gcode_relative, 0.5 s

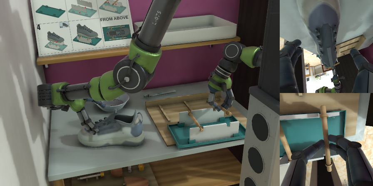R 346 -33 878, 8 -17 -98, -3 -98 17, 6, tips 0 -11 145, 12 11 146, -12 11 146. L 420 454 879, 4 -62 -79, 88 -36 32, 116, tips 0 67 145, 12 -66 147, -12 -66 147. Base. Camera -628 509 1458, 89 -19 -42, -23 -97 -5

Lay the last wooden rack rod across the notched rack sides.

T1 G91 G1 X-1.8 Y-0.5 Z-0.9 A0.0 B0.0 C0.0 S0.0
T2 G91 G1 X-0.6 Y-0.1 Z-3.0 A-0.3 B0.4 C0.6 S116.2
